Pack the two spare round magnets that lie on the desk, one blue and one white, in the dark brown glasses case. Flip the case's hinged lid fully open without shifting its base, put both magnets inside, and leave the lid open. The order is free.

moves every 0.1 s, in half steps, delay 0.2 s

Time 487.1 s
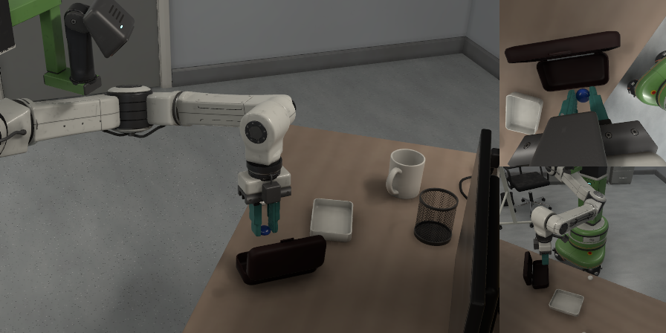C532 R512732560503600492406500465025e441687608

Re500502500
R500500500
hold
hold
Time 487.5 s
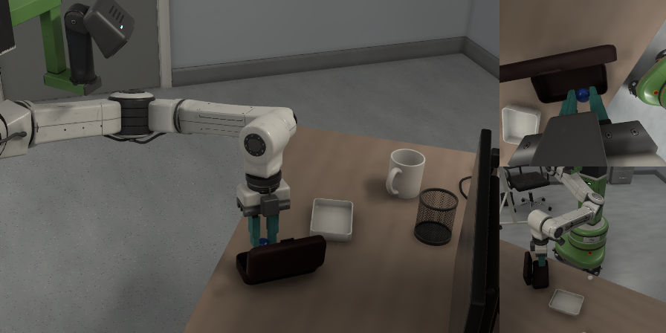C532 R511736557503600492406500467025e441689607

hold
R500498503
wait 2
R498500501
hold
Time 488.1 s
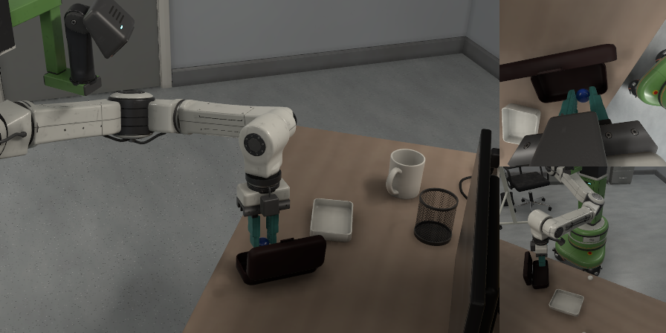C532 R511736557503600492406500467025e441689607

hold
R501512494
R501524489500502500500
R501538489
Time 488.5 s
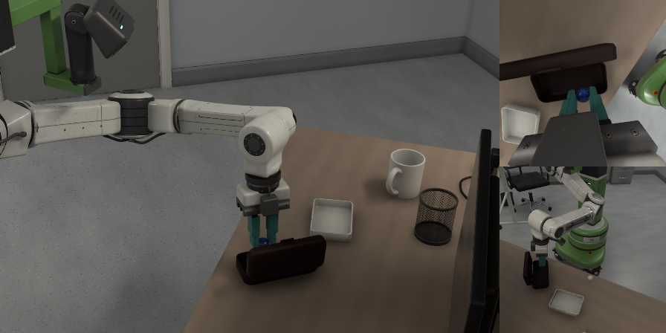C532 R511736557503600492406500467025e441689607

R501544494
R500542497
R500534500
R500524500
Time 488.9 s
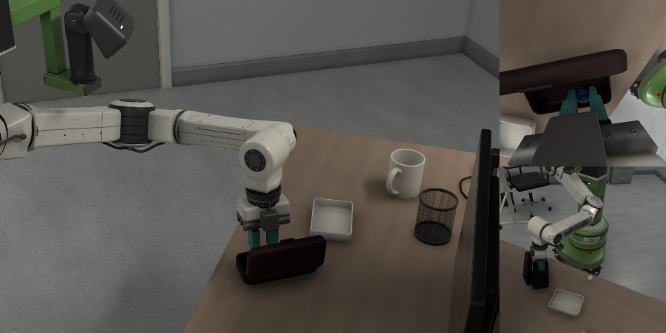C532 R511744556502600492405500468025e441694605

R500518500
R500510500
hold
hold
